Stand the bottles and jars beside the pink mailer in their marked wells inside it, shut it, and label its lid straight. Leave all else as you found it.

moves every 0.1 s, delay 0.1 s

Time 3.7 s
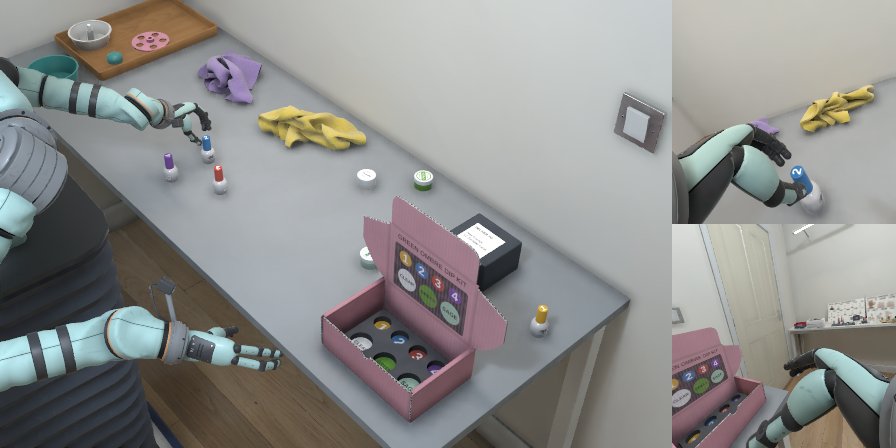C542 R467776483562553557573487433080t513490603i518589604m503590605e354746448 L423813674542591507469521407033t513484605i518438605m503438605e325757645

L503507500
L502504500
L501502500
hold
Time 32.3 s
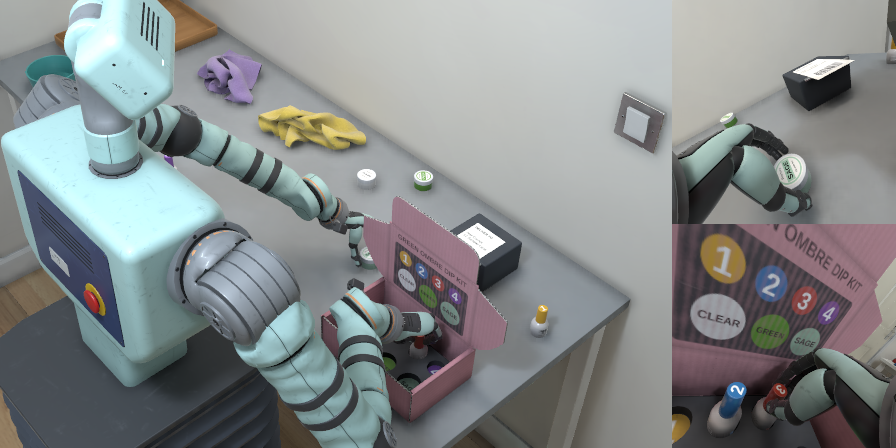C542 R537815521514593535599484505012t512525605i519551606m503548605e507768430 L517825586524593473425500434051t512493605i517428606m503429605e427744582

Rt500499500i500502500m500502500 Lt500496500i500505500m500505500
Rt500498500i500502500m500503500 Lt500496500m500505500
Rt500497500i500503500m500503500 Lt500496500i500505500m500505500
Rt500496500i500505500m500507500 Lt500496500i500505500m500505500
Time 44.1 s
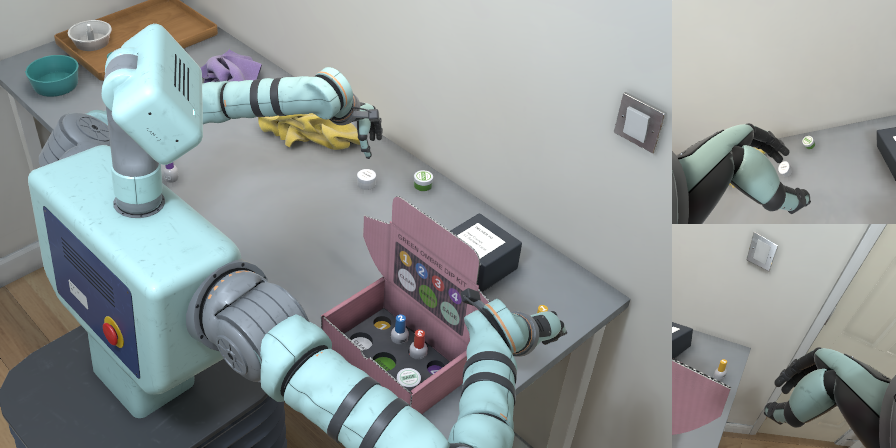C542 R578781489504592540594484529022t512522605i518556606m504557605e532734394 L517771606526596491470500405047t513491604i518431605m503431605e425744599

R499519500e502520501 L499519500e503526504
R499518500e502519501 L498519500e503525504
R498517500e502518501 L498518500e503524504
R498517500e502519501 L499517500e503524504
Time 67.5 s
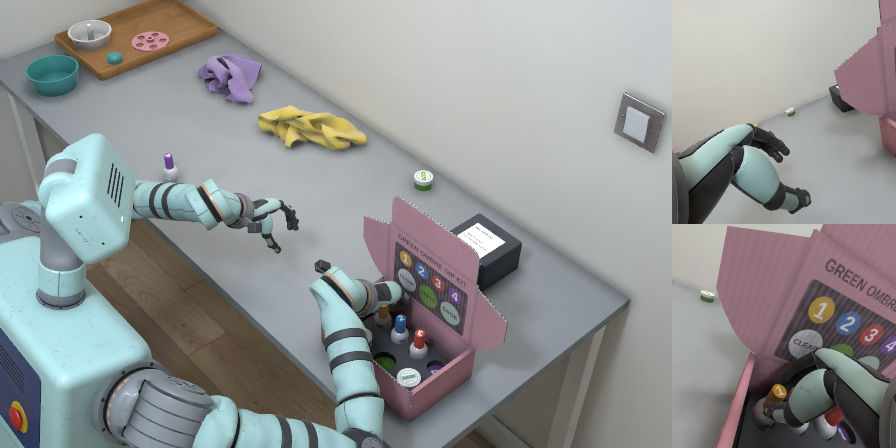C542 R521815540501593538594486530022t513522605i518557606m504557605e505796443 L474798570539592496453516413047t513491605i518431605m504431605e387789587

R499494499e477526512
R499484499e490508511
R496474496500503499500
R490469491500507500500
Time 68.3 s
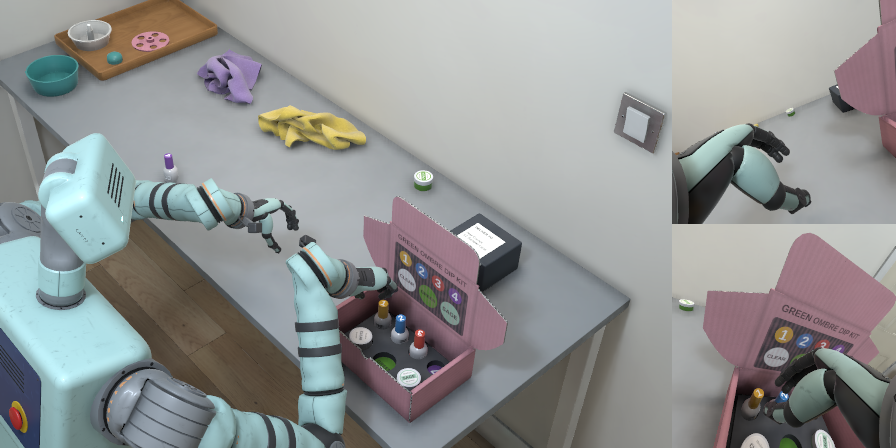C542 R513797531506593537599489512022t513522605i518557606m504557605e490810456 L474798570539592496453516413047t513491605i518431605m504431605e387789587

R474480481498513501500e432513549
R479488487498510502500e444504536
R485494492498507501500e466499520
R492496495e484499509
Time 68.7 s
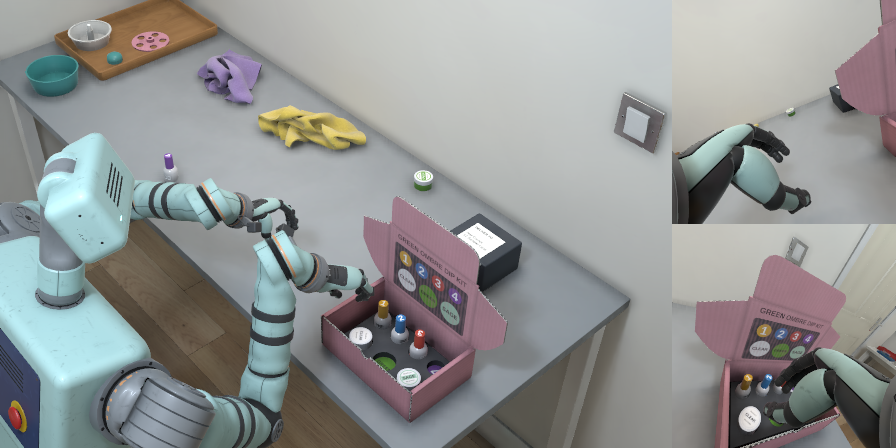C542 R504790524509593535600492496022t513522605i518557606m504557605e464815475 L474797570539592496453516413047t513491605i518431605m504431605e387789587

R496497497
R498498499500501500500
hold
hold
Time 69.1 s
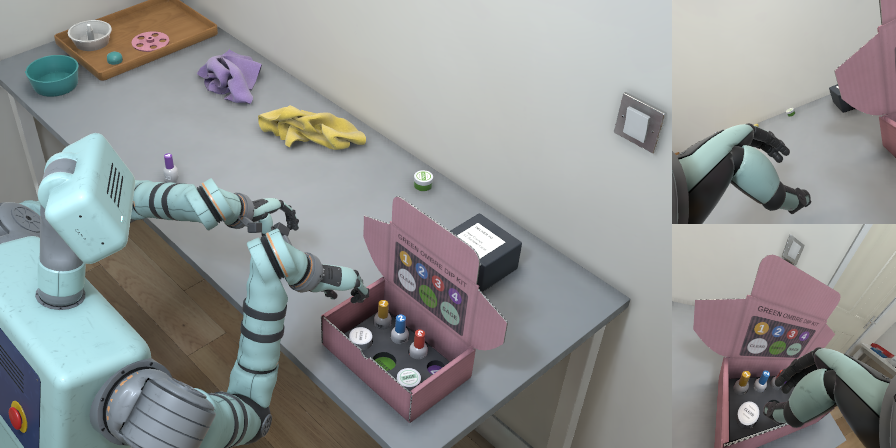C542 R502790523510594534599492494022t513522605i518557606m504557605e459815477 L474798570539592496453516413047t513491605i518431605m504431605e387789587

hold
R505486496500498499500t500495500i500505500m500505501
R511474493500497499500t500489500i500511500m500511501
R513469492500497499500t500484500i500516500m500516500
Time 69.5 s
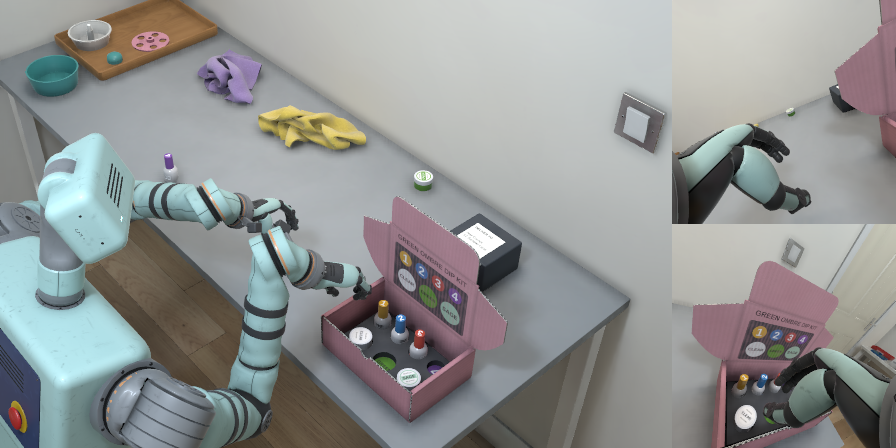C542 R504786523510594534600491496026t513520605i518559606m504559605e459814479 L474798570539592496453516413047t513491605i518431605m504431605e387789587

R513469492500497499500t500488500
R510474494500498498500
R506482495
R504490496500500499500
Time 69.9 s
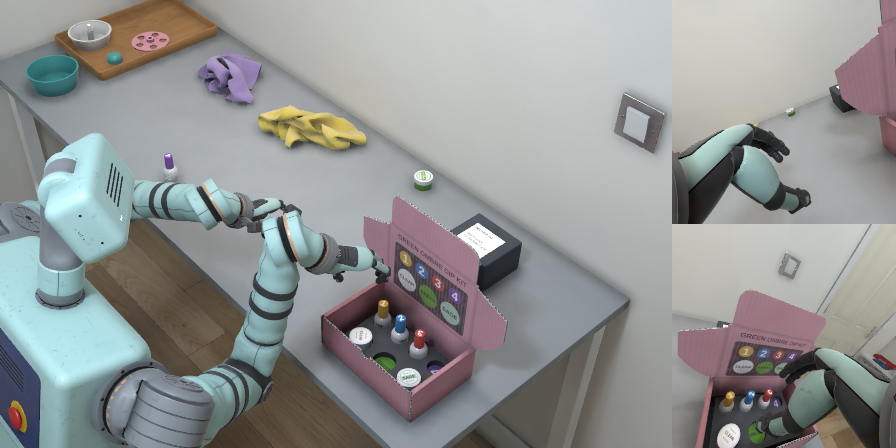C542 R509775520510594534599490499054t513506605i518573606m504573605e460805488 L474798570539592496453516413047t513491605i518431605m504431605e387789587

R502494498
hold
hold
hold
B502502503
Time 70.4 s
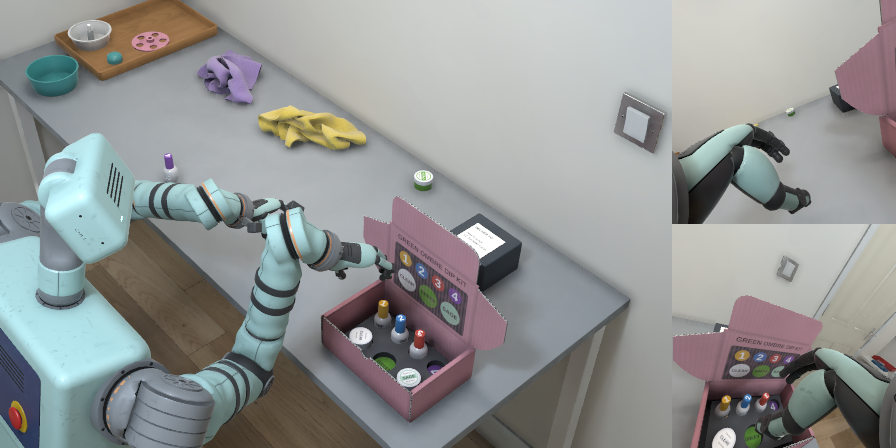C542 R510773520510594534599489499055t513506605i518573606m504573605e460803490 L474798570539592496453516413047t513491605i518431605m504431605e387789587

B507506513
B514513526
R499499503 B521520539
B527526550
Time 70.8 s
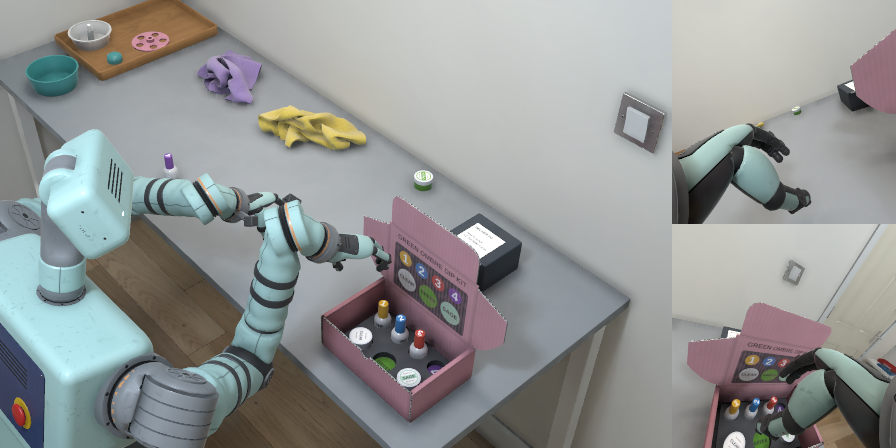C542 R508773528509593535599490503055t513506605i518573606m504573605e460803497 L470797576539592498457517411047t513491605i518431605m504431605e382789591

B531531560
B535535568
B537537572
B538538574
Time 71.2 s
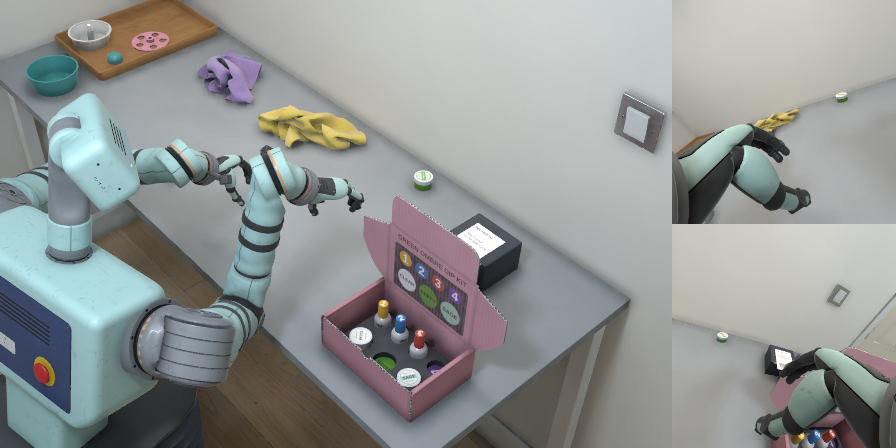C542 R495773568502594535597490521055t513506605i518573606m504573605e453803529 L449798610539592505473516405047t513491605i518431605m504431605e360789607

B538538573
B536536569
B533533563
B529528555
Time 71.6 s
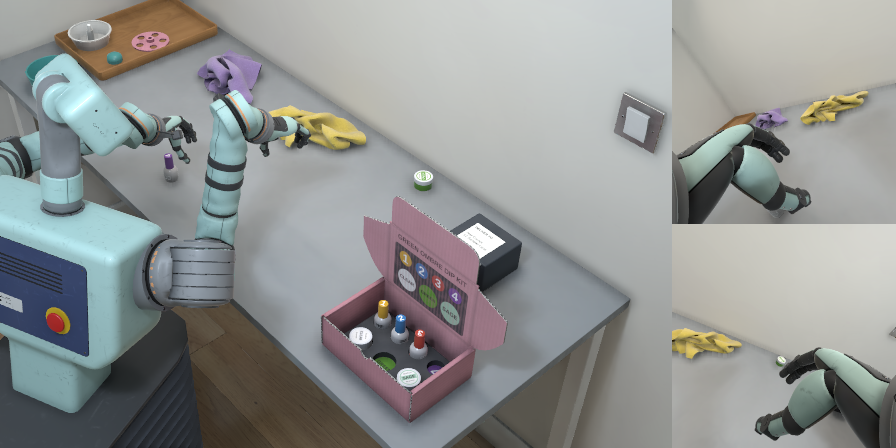C542 R469773614495594535590490542055t513506605i518573606m504573605e437803565 L416798644537592513495516401047t513491605i518431605m504431605e329789622

B523522543
B516515530
B509509517
hold
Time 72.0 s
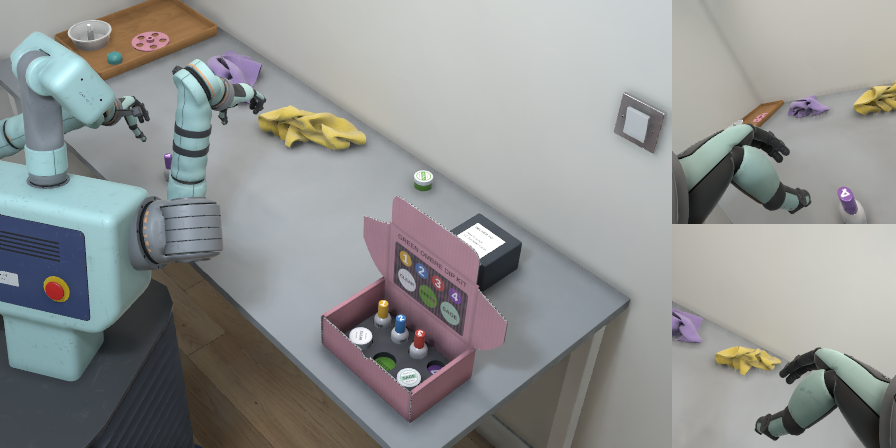C542 R448773638490594534584489553055t513506605i518573606m504573605e423803586 L391798661535592518508516402047t513491605i518431605m504431605e309789627

hold
hold
hold
hold
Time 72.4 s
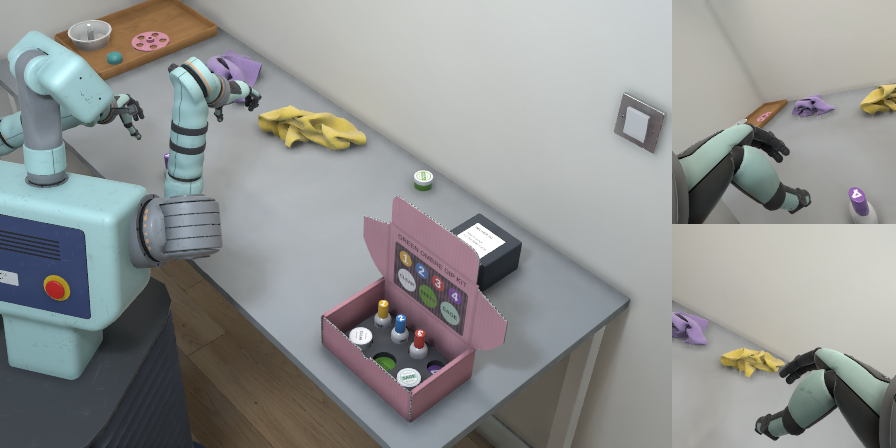C542 R447773639490593534583489554055t513506605i518573606m504573605e422803587 L389797661535592519509516402047t513491605i518431605m504431605e307789628

hold
hold
hold
R518505499500504501500 L503498498500508500500t500496500i500505500m500505500
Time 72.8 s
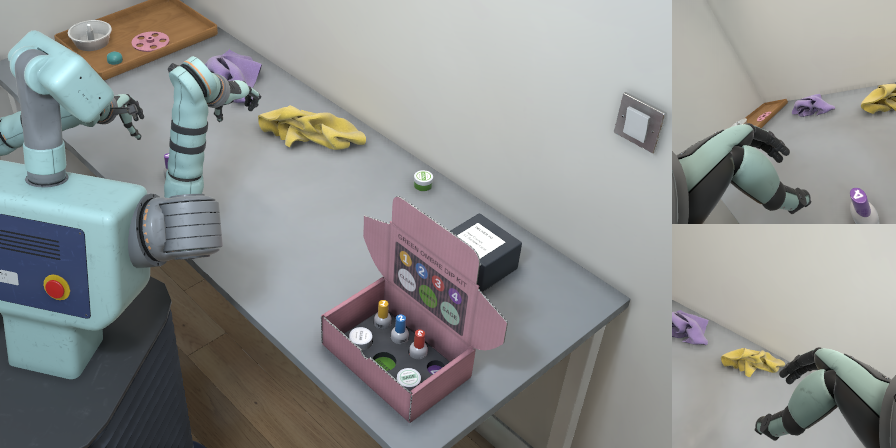C542 R446773640490594534583489554055t513506605i518573606m504573605e422803587 L389798662535592518509516402047t513491605i518431605m504431605e307789628

R536511500499509501500e532509499 L506499497499516500500
R546515501499511501500e543511497 L507500497498518499500t500496500i500505500m500505500
R550516501499511501500e546511494 L508500497498519499500t500496500i500503500m500503500
R550516499499512501500e543509492 L508500496499519499500t500499500i500501500m500501500
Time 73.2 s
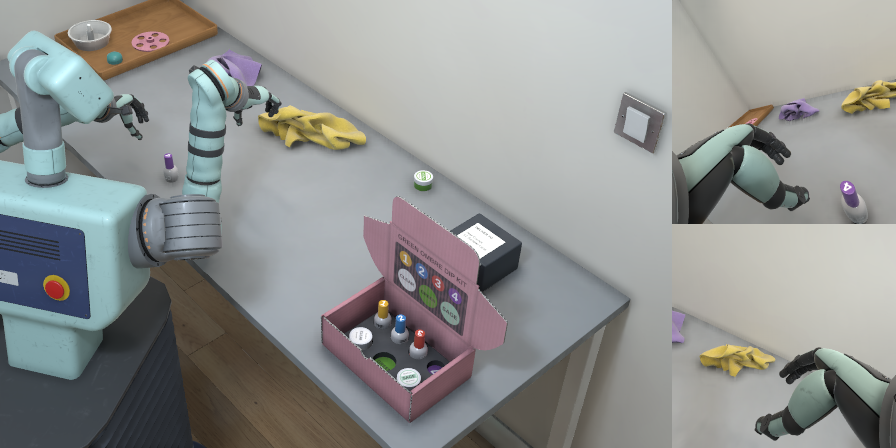C542 R459777640492594534589491545055t513506605i518573606m504573605e433806587 L391798661538592510491515401040t513488605i518436605m504436605e303788627

R550516499499512502500e542507490 L507499496499519499500t500495499i499504499m500502499
R550516499499512502500e542505488 L506500497499519499500t500498500i500501500m500501500
R550516499499512501500e541502486 L507501497498519499500t500496500i500503500m500501500
R550516499499512501500e540500485 L507501498498518499500t500491499i500506499m500503500
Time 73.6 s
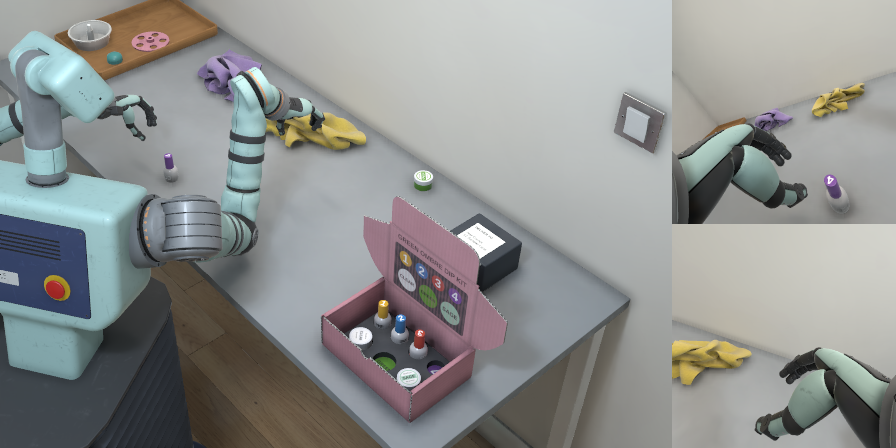C542 R482785641495594533596495529055t513506605i518573606m504573605e450809583 L395799660539592497463513408033t513484604i518439605m504438605e299787626

R550516500499512501500e539498486 L507501498499518499500t499500500i500499500m500500501
R550516500499512501500e537495487 L506502497499519499500t500502500m500499500
R550515501499512501500e535492488 L506502497498518500500
R550515501500512501500e533489489 L505502498499515500500
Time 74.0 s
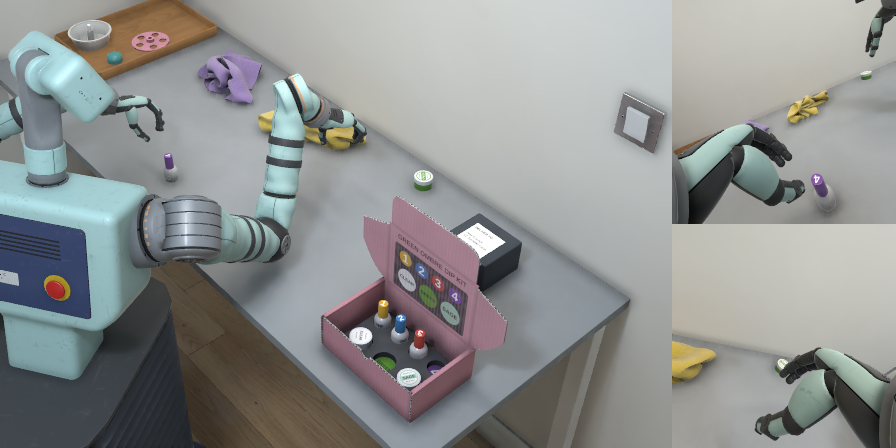C542 R504793641499595530599497511055t513506605i518573606m504573605e466808578 L398800658537591484439511422030t512481604i518440605m504438605e299786626

R549515500500512500500e530487490 L503502498499511499500
R549515500499512500500e528483493 L501500498499507499500
R549515501499512501500e526480496 L500499499500504500500
R546515501500510501500e523479498 L500499499
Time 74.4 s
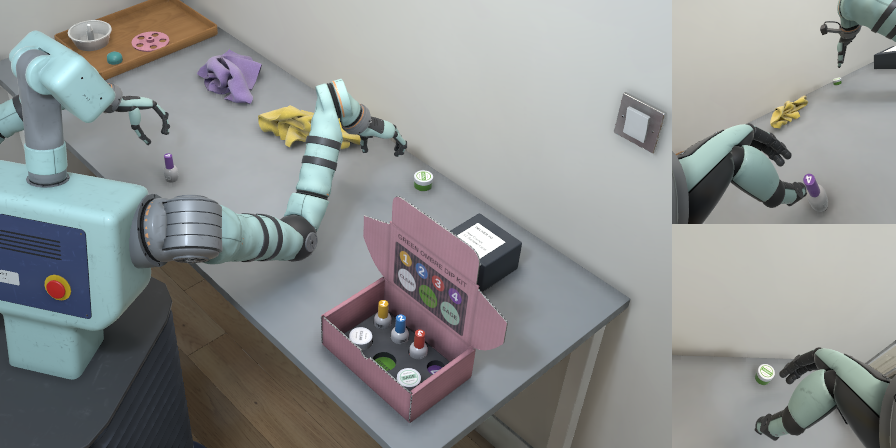C542 R526801642503596528600499492055t513506605i518573606m504573605e479802574 L399801658535591476426511433033t513483604i518438605m504437605e301786627

R541513501500507500500e519479499
R531510501500504499500
R519506500
R509503500
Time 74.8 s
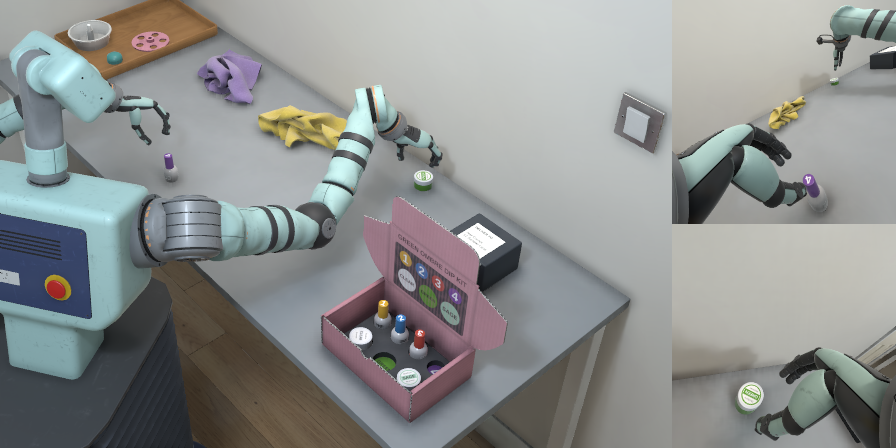C542 R545807643505596527598501481055t513506605i518573606m504573605e488793573 L399801658534591476425510434033t513483604i518438605m504437605e301786627

R503501500
R500499500
R499499500
hold
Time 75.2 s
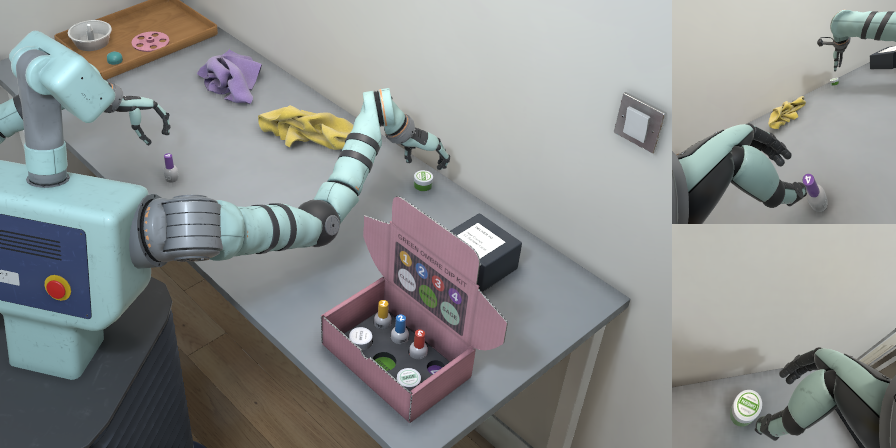C542 R548809643505596527598500481055t513506605i518573606m504573605e489792573 L399802658534591476425510434033t513483604i518438605m504437605e301786627

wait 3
R498498499
R497498499 L499499500
hold
hold
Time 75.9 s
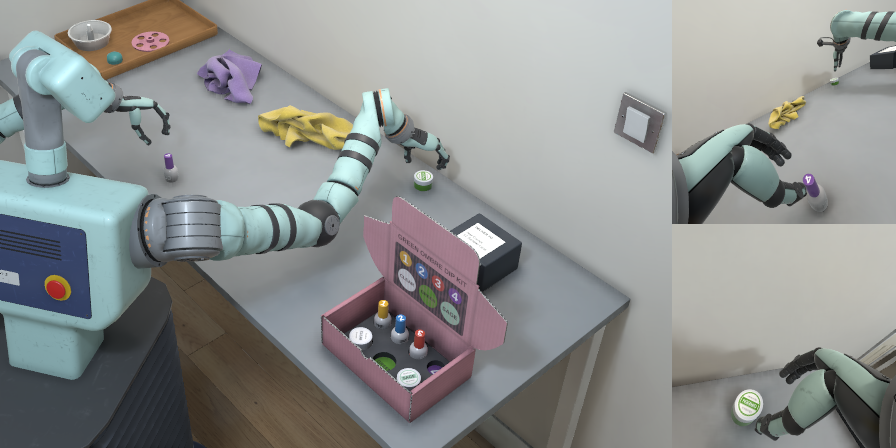C542 R547809643505596527598500481055t513506605i518573606m504573605e489792573 L399802658534591476425510434033t513483604i518438605m504437605e301786627

L499498499
hold
R500503502 L500504499
R501513506 L503514500
R502520507 L506520501
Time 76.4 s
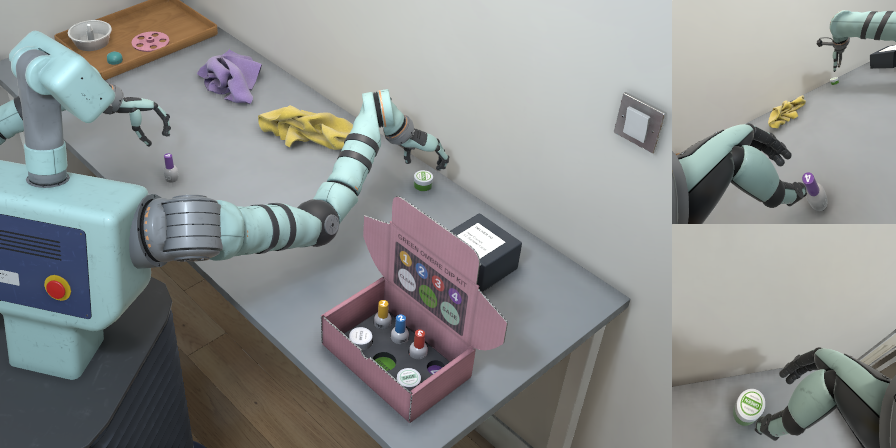C542 R548811644505596527598500481055t513506605i518573606m504573605e489792573 L400803658534591476425511434033t513483604i518438605m504437605e301787627

R502519506 L506519499
R501517505 L505516497
R500514504 L505514496
R499512503 L504512495
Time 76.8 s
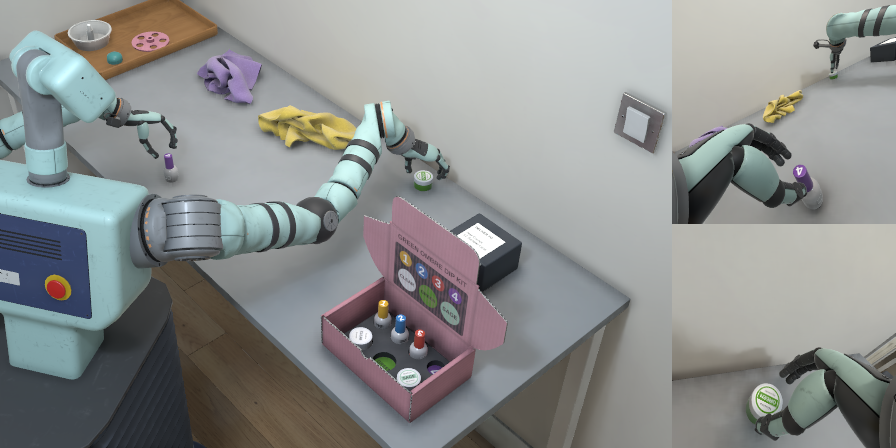C542 R549820647505596527598500481055t513506605i518573606m504573605e488792574 L403812658534591476425510434033t513483604i518438605m504437605e303792625

R499509502 L503509496
R499505501 L502505497
R499502500 L501502498
hold
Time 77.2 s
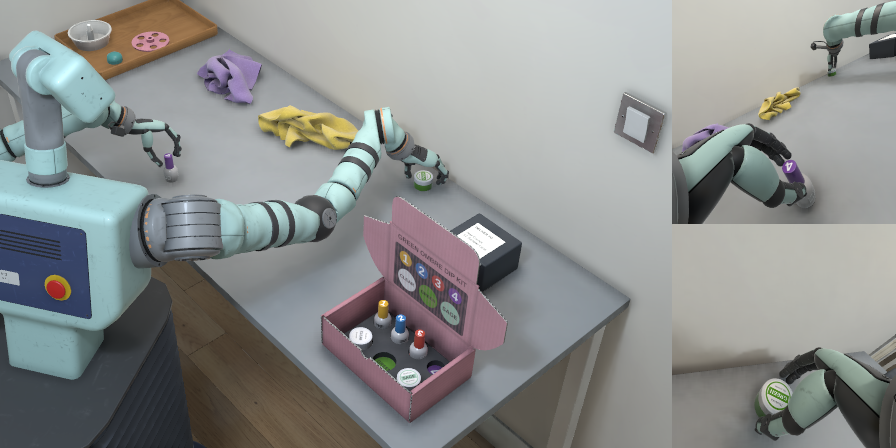C542 R549824649505596527598500481055t513506605i518573606m504573605e487791575 L404816657534591476425510434033t513483604i518438605m504437605e305795624

L499499499
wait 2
Rt500502500i500499500m500497500 Lt500497500i500503500m500502500
Rt500504500i500497500m500495500 Lt500495500i500505500m500504500
Rt500504500 Lt500495500m500504500
Rt500504500i500497500m500495500 Lt500496500i500505500m500504500
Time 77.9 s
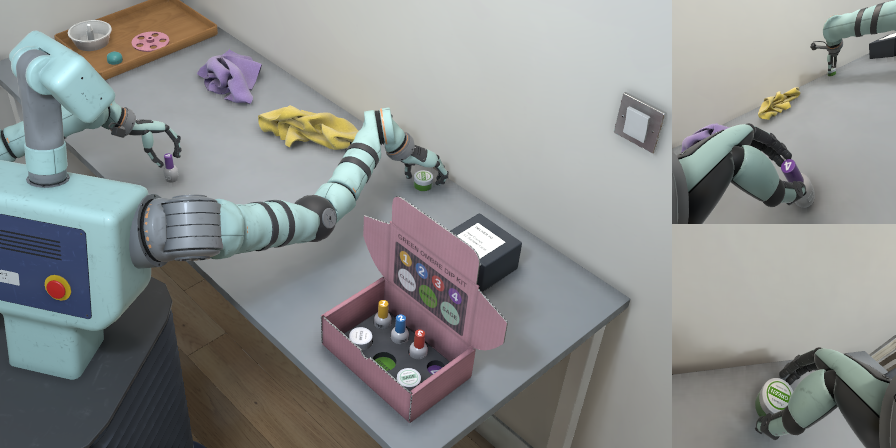C542 R549824649505596527598500481052t513507605i518572606m504571605e487791575 L404816657534591476425510434029t513481604i518440605m504439605e305795624

Rt500504500i500496500m500495500 Lt500496500i500505500m500504500
Rt500504500i500496500m500495500 Lt500496500i500505500m500504500
Rt500504500i500496500m500495500 Lt500496500i500505500m500504500
Rt500504500i500495500m500495500 Lt500496500i500505500m500504500
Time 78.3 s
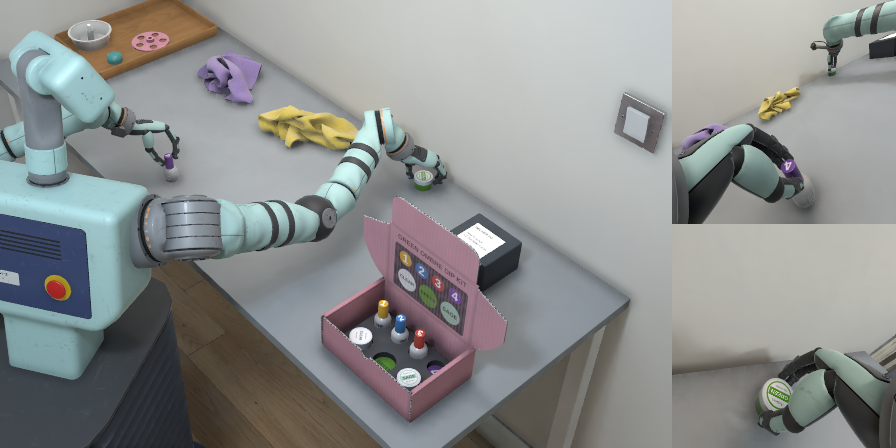C542 R549824649505596527598500481042t513512605i518568606m504565605e487791575 L404816657534591476425510434019t513476604i518446605m504444605e305795624

Rt500499500i500495500m499500500 Lt500501500i500501500m500504500
Ri500494500 Lm500504501
Ri500496500m500501500 Li500500499m500504500
Rt500508499i500496499m500497499 Lm500505500
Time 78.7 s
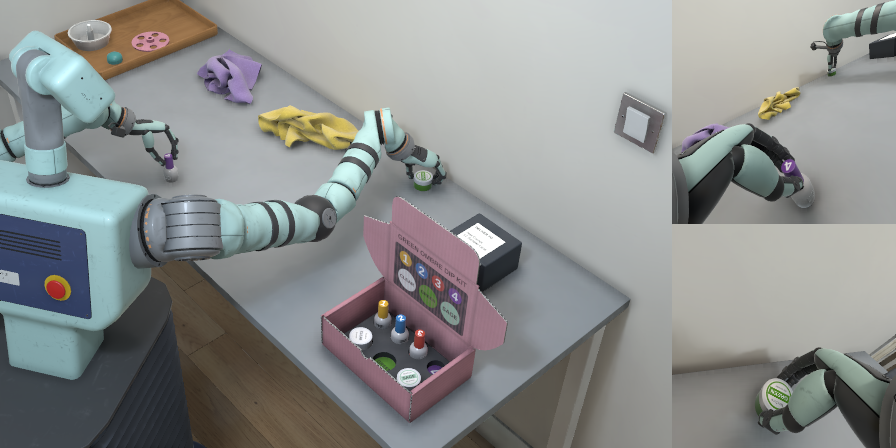C542 R549824649505596527598500481040t513511605i518563606m503564605e487791575 L404816657534591476425510434016t513477605i518448606m504449605e305795624

Rt501514498i500494498m500495499 Lt500498500i500502500m500501500
Rt500511499i500497499m500496500 Lt500491498i499505499m500501499
Ri500495499m500497500 Lt501487496i499508498m500502498
Rt500510499i499494499 Lt501487496m500504498
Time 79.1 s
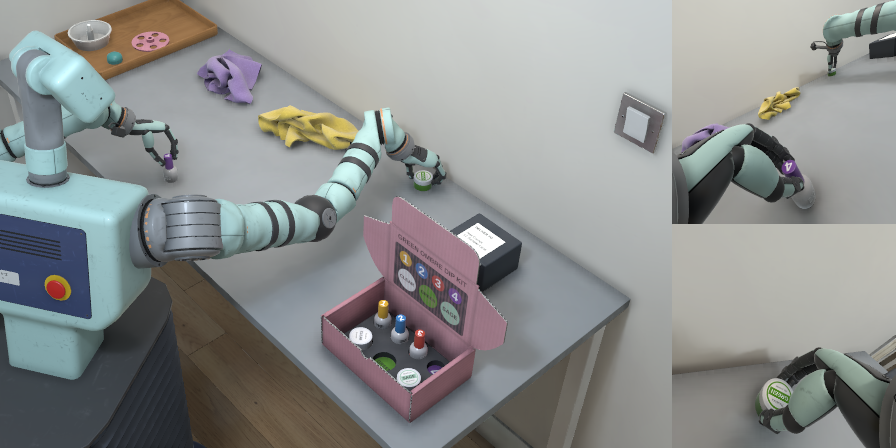C542 R549824649505596527598500481037t513513605i518562605m503563605e487791575 L404816657534591476425510434014t513476605i518449605m504450606e305795624

R499496499t501512498i499492499m500496499 L499497499i500508498
R498487498 L499487499500499500500i500508497
R495478497501499500500t501513498i500491499m501494499 L496477500500498500500t500489497
R484473494501494499500t501513498 L484473501500492500500
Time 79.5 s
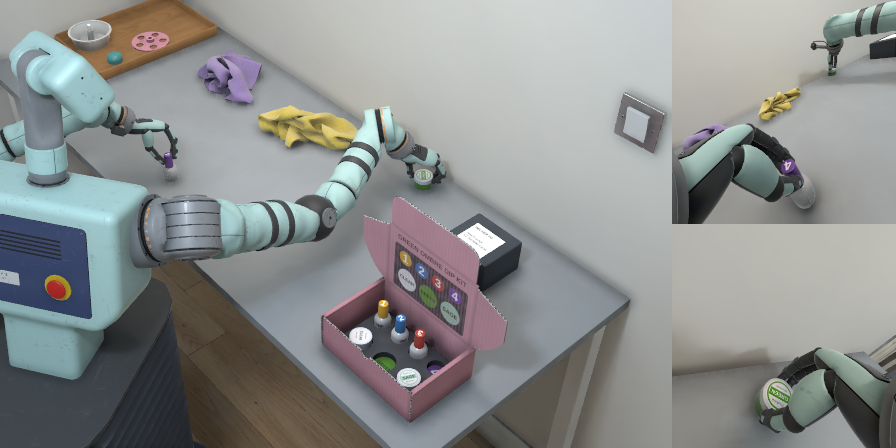C542 R549823649505596527598500481036t513514605i517562605m503563605e487791575 L404814657534591476426510434012t513475604i518449605m503450605e305794624

R473471490502488498500t501514498i500490498e500519483 L472473503501486500500
R464469487502484498500t501516497i499489497m500494498e499522480 L465473505502483500500t501488497
R460469485502483498500t501518497m500493498e496521483 L462474506501482500500t501486496i499509497m500505498
R459469485502483498500e494518487 L461475507501482500500t502485495i499510497m500506498e473487493
